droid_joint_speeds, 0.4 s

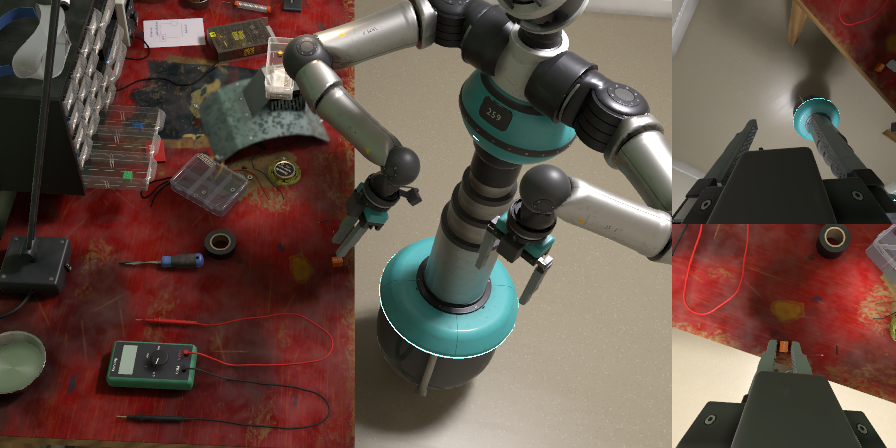R joints 81 29 -101 118 56 -93 123, 382 -77 68, 34 -20 -92, -51 -86 0, 21. L joints 98 65 -79 120 103 -104 57, 331 230 247, 0 0 -100, 0 -100 0, 80. Torso joints 195. Camera 1071 483 1274, -47 -39 -79, -72 69 8

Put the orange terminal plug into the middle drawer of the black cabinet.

[-0.16, -0.07, -0.16, -0.17, -0.21, 0.13, 0.10, 0.57, 0.00, 0.00, 0.00, 0.00, 0.00, 0.00, 0.00, 0.00, -0.001]
